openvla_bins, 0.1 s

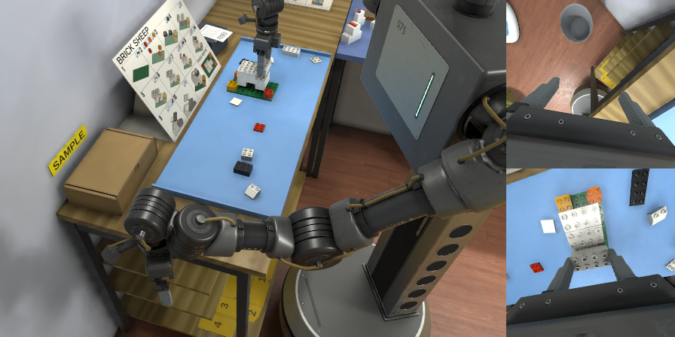R 36 -342 1395, -3 66 75, 31 -71 64, 62. L -183 219 890, -3 67 74, -18 -74 65, 110. Base. Camera 927, 3 -67 -75

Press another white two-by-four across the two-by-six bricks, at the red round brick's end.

127 129 129 128 128 128 121 128 128 128 128 128 128 255 128 128 128
